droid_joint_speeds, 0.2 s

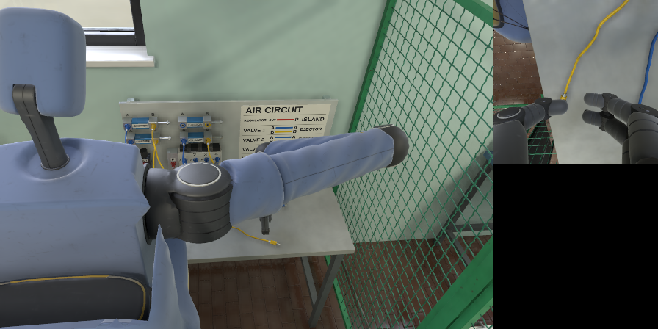R joints 78 68 -116 115 -64 -24 143, 508 -494 80, -3 -13 -99, 99 -13 -1, 23, tips 0 -24 159, 15 22 160, -15 22 160. Torso joints 923. Base. Camera -428 -253 1289, 73 -11 -68, -11 -99 5

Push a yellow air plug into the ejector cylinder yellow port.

[-0.18, 0.10, -0.01, -0.06, 0.10, -0.04, 0.42, 0.85, 0.000, 0.000, 0.000, 0.000, 0.000, 0.000, 0.000, 0.000, 0.000, 0.000, 0.000, 0.000, 0.00]
